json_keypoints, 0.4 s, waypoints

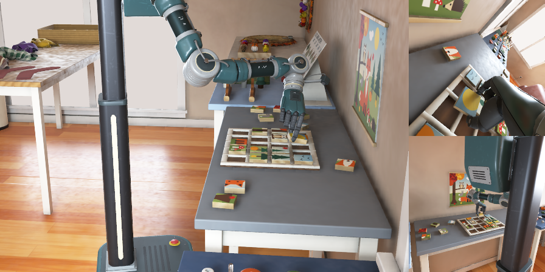R 465 -366 64, -14 4 -99, -16 -99 -2, 32, tips 15 14 124, 14 78 126, 6 45 63, -10 43 56, -22 42 51. Base. Camera -55 -1941 589, 14 94 -31, 99 -15 0
{"arm": {"points": [481.6, -371.3, 182.3, 469.3, -340.7, 64.1, 461.0, -392.3, 63.1], "thumb": [15.1, 14.1, 124.3], "index": [14.5, 78.3, 125.5], "middle": [6.4, 44.5, 62.9], "ring": [-10.4, 42.7, 55.9], "little": [-21.8, 41.5, 50.6]}, "base": [0.0, 0.0, 0.000]}

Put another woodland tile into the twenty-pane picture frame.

{"arm": {"points": [487.2, -406.7, 174.6, 474.4, -383.1, 56.2, 465.0, -419.2, 55.9], "thumb": [15.4, 24.5, 123.2], "index": [15.5, 67.4, 124.4], "middle": [6.5, 44.6, 62.9], "ring": [-10.7, 42.9, 55.8], "little": [-21.1, 40.7, 51.0]}}
